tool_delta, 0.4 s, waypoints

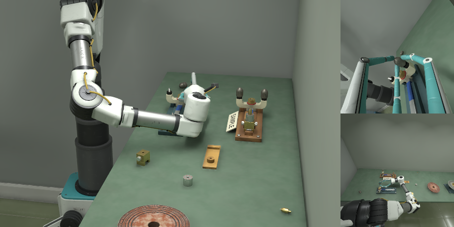R 82 689 1840, -1 13 99, 3 99 -12, 22, tips 0 -16 198, 16 10 199, -16 9 199. Base. Camera 795, 0 40 92, 100 1 0

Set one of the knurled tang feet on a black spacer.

R500502500500500500505t500496500i502502500m497501500 B500500500
